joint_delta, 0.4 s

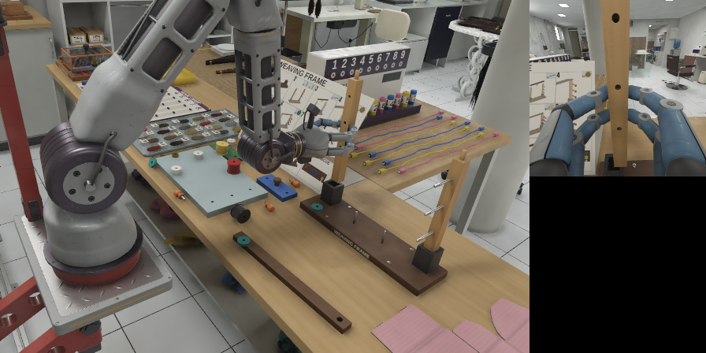R joints 8 32 141 -8 -81 91, 860 -48 226, 100 0 -5, 0 -100 0, 17, tips 19 -15 145, 18 17 146, -18 18 146, -18 -15 145. Torso joints 440. Base. Camera 120 -678 648, 54 67 -51, 81 -59 8

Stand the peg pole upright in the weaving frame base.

R474522491527487496485t500534478i500448461m500451462r500548464 B500500500
